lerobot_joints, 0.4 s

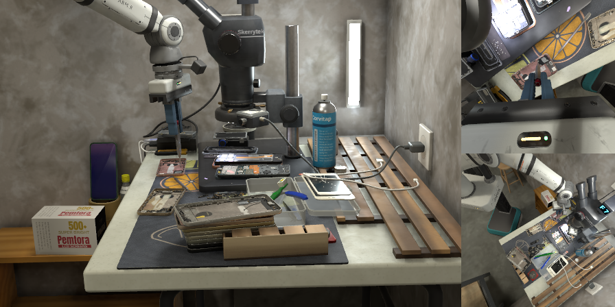R joints -90 64 55 -3 58 73, 65 727 106, 4 4 -100, 33 -95 -3, 10. Torso joints 508. Camera 1230 -196 450, -70 66 -27, 69 72 -4
{"j1.pos": -90.4, "j2.pos": 64.0, "j3.pos": 55.2, "j4.pos": -2.9, "j5.pos": 58.3, "j6.pos": 72.9, "grip.pos": 9, "t1.pos": 508.3}

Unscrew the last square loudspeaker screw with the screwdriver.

{"j1.pos": -90.2, "j2.pos": 64.1, "j3.pos": 54.9, "j4.pos": -2.7, "j5.pos": 58.4, "j6.pos": 124.3, "grip.pos": 1, "t1.pos": 508.3}
